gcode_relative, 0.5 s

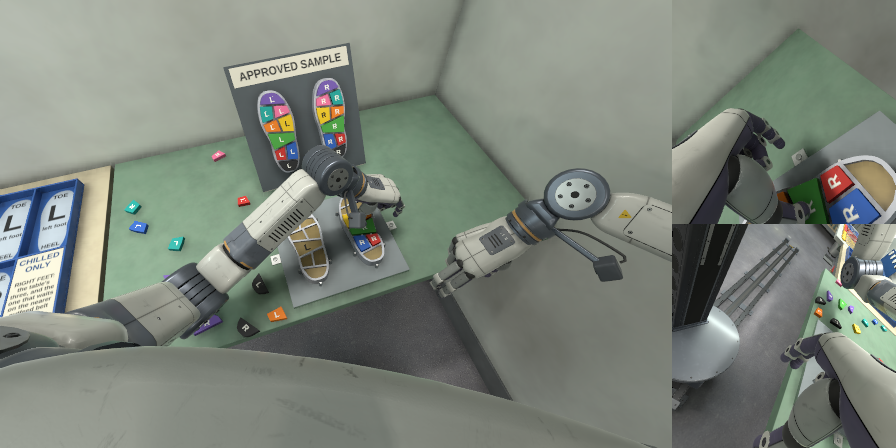R 362 -188 108, 0 1 -100, -49 87 1, 86, tips 15 -4 124, 24 98 126, 6 98 126, -10 40 66, -22 39 60. L 513 -24 54, 5 -7 -100, -46 88 -9, 44, tips 14 -5 124, 15 -86 125, 6 -44 74, -10 -41 66, -21 -39 59. Base. Head 10 57. Camera 114 12 626, 53 9 -84, 17 -99 0

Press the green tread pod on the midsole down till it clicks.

T1 G91 G1 X0.0 Y0.0 Z0.0 A0.0 B0.0 C0.0 S86.6
T2 G91 G1 X-2.1 Y2.0 Z26.6 A0.0 B0.0 C0.0 S36.9
T2 M100 (thumb) 0.3 -5.6 0.4
T2 M100 (index) 0.0 5.7 0.0
